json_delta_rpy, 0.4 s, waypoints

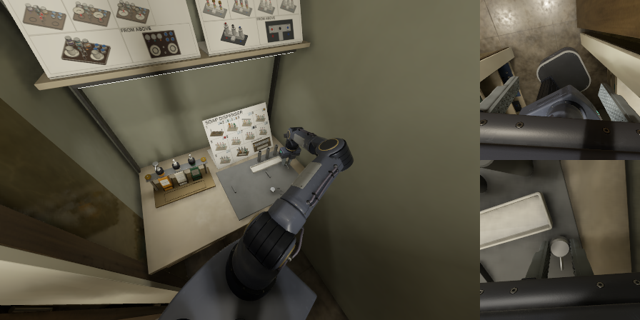R 273 -712 34, 0 1 -100, -52 -85 -1, 27. L 168 384 390, 0 0 -100, 82 -57 0, 110. Base. Head -45 48. Camera 26 -58 779, 47 -47 -75, -71 -70 0

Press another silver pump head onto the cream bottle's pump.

{"right": {"position": {"x": 1.3, "y": 1.0, "z": 8.8}, "grip": 0.00}, "left": {"position": {"x": 0.0, "y": 0.2, "z": 0.0}, "rotation": {"roll": -0.1, "pitch": 0.0, "yaw": 0.0}}, "base": {"forward": 0.0, "left": -0.1, "turn_left": 0.0}}
